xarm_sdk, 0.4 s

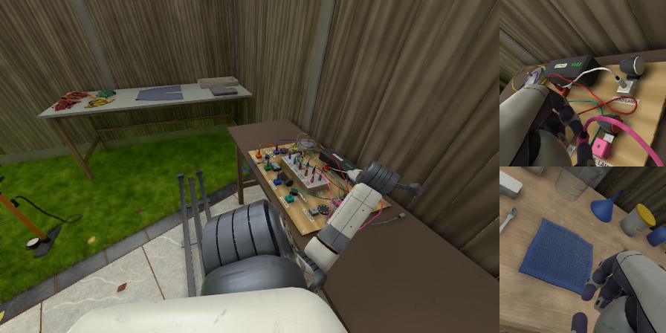R 392 -471 1063, 0 0 -100, 100 0 0, 6, tips 18 32 106, 18 62 108, 7 44 74, -10 40 66, -22 39 59. L 492 557 936, 5 16 -99, -44 -88 -16, 2, tips 18 -35 106, 18 -59 108, 6 -45 63, -10 -43 56, -22 -41 51. Base. Head 85 36. Camera 58 87 1430, 7 81 -59, 100 -9 0
right.set_servo_cartesian([392.2, -471.1, 1063.4, -179.7, 0.1, 89.9])
right.set_gripper_position(57)
right.move_thumb(18.1, 31.5, 106.2)
right.move_index(18.2, 62.4, 107.9)
right.move_middle(6.6, 43.5, 73.9)
right.move_ring(-9.8, 40.3, 66.0)
right.move_little(-21.5, 39.5, 59.4)
left.set_servo_cartesian([491.9, 557.0, 936.1, -170.5, 1.4, -26.5])
left.set_gripper_position(15)
left.move_thumb(18.3, -35.2, 105.8)
left.move_index(18.4, -58.7, 108.0)
left.move_middle(6.2, -45.2, 62.7)
left.move_ring(-9.8, -43.2, 56.0)
left.move_little(-22.0, -41.5, 50.6)
base.move(0.0, 0.0, 0.0)
head.move(84.9, 36.1)

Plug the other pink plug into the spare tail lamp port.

right.set_servo_cartesian([391.9, -470.8, 1063.6, -179.7, 0.2, 89.9])
right.set_gripper_position(59)
right.move_thumb(18.0, 31.3, 106.3)
right.move_index(18.2, 62.0, 107.4)
right.move_middle(6.6, 43.9, 73.6)
right.move_ring(-9.8, 40.2, 65.6)
right.move_little(-21.5, 39.5, 59.2)
left.set_servo_cartesian([495.4, 580.1, 935.4, -172.0, -16.0, -20.1])
left.set_gripper_position(0)
left.move_thumb(19.8, -48.0, 98.2)
left.move_index(21.3, -45.2, 99.4)
left.move_middle(6.3, -44.5, 62.7)
left.move_ring(-9.9, -43.4, 56.0)
left.move_little(-21.7, -41.5, 50.5)
base.move(0.0, 0.2, 0.0)
